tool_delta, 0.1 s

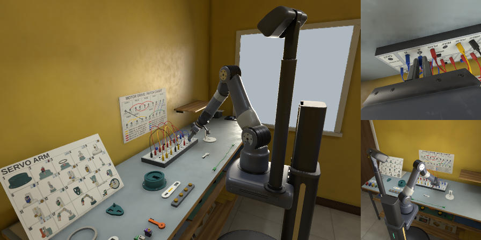R 55 527 1384, -52 82 23, -41 0 -91, 11. Base. Camera 606, -1 27 96, 100 3 0

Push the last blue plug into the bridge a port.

R493498507500494499489 B500500500
